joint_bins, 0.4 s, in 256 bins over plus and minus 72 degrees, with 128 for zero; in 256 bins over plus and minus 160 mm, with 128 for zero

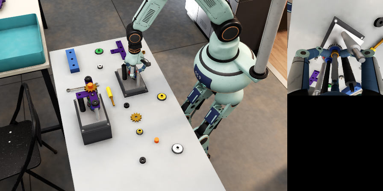R joints 19 26 117 5 30 -12, 392 -144 80, 0 0 -100, 98 -19 0, 26, tips 0 -21 133, 18 10 132, -18 10 133. Torso joints 275. Base. Camera 899 843 1147, -33 -58 -75, -87 49 1

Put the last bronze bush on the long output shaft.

128 122 128 127 134 128 50 128 127 128 128 128 128 128 128 128 128 128 128 128
